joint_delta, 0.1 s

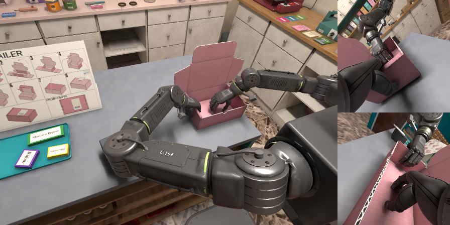R joints 59 39 -76 101 81 -54 -26, 475 -44 18, 0 1 -100, 18 98 1, 32, tips 13 17 104, 18 62 105, 3 62 105, -11 62 102, -24 64 91. L joints 62 50 -78 101 102 -50 -47, 473 100 37, 1 -13 -99, -9 99 -13, 7, tips 14 -33 102, 18 -51 105, 3 -53 105, -10 -55 102, -23 -57 92. Torso joints 736. Base. Camera 3 441 685, 60 -28 -75, -37 -93 5

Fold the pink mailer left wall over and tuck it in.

R499499497497498498500499t500500500i500498500m500500500r500500500l500500500 L497503503502501507500493t505467478i498521490m501510496r501506498l500502500 B500500500
